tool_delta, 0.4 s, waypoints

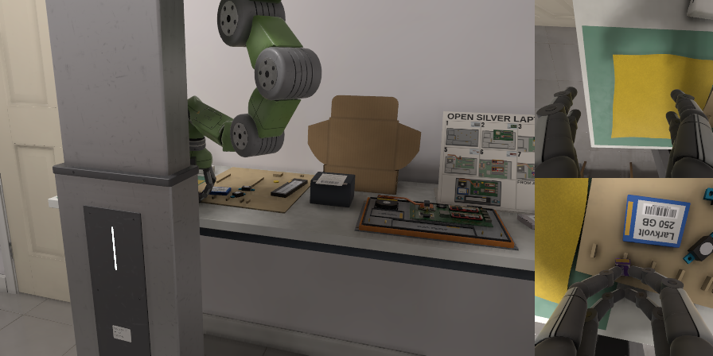R -204 396 1257, 0 99 14, 100 0 -3, 7, tips 18 -10 147, 18 14 146, -18 6 146, -18 -5 146. L -476 285 1495, 0 100 0, 96 0 -29, 126, tips 18 74 147, 18 -74 147, -18 -74 147, -18 74 147. Base. Camera 1220, 0 26 96, 100 -1 0

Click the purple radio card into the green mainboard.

R502501491500500500493t500511495i500487495m500489495r500512494 L500500500
